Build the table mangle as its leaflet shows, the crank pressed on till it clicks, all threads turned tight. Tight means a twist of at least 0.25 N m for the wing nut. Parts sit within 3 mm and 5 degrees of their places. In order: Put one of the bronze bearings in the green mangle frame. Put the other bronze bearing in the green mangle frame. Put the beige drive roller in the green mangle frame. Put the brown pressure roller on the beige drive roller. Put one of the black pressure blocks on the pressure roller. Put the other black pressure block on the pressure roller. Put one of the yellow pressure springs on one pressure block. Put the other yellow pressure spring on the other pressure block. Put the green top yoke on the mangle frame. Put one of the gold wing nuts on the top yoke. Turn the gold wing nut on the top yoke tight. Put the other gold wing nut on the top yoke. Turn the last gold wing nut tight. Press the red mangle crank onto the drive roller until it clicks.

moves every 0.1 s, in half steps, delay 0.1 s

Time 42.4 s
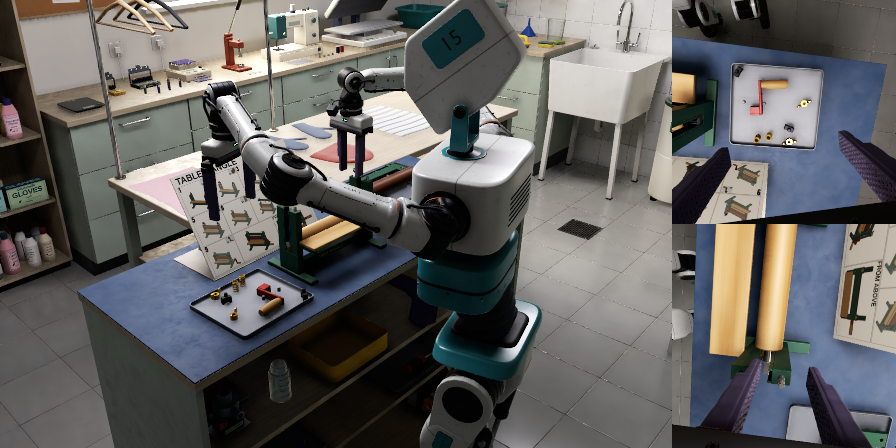C526 R508678699499600500431499572054e578617717 L435663603500600500452500413128e472621543

R566518607500504498500
R565526605
R565528603502504498500
R565528605e563530513
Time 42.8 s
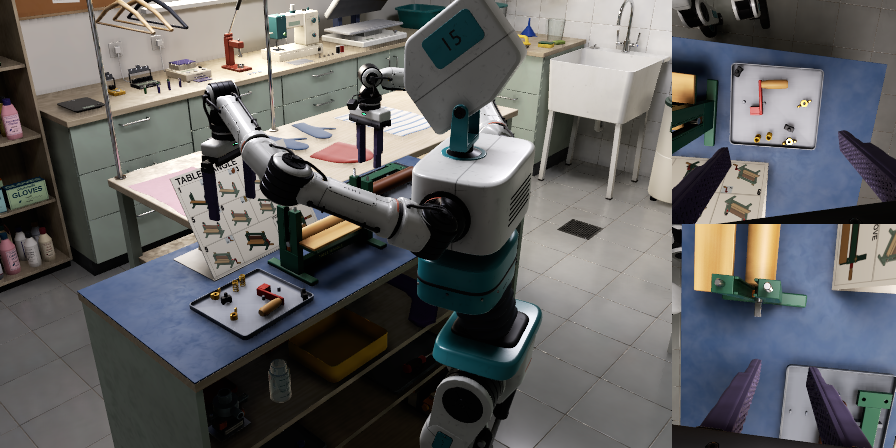C526 R522682722500600500432500574054e595625724 L435663603500600500452500413128e472621543

R565526605502502500500e558526508
R565524605500504500500
R565526605
R565528605
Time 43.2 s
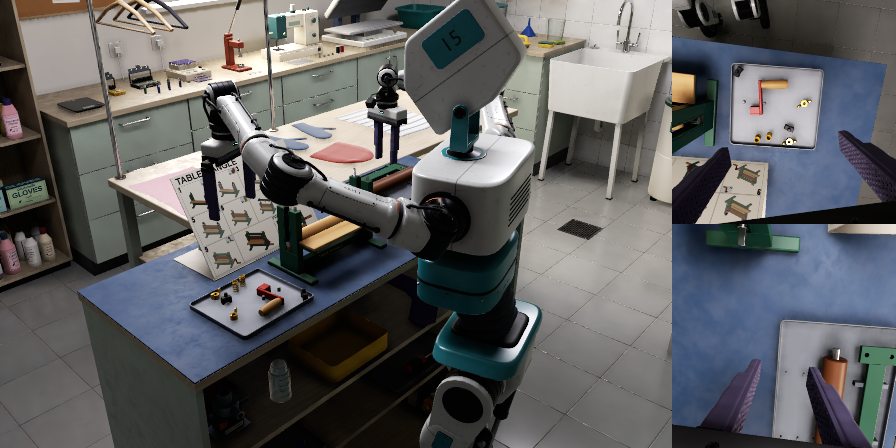C526 R537688745500600499435500576054e608632727 L435663603500600500452500413128e472621543

R565528603502504500500
R565526603
R565526605502504498500e506508500
R563526605e492502501
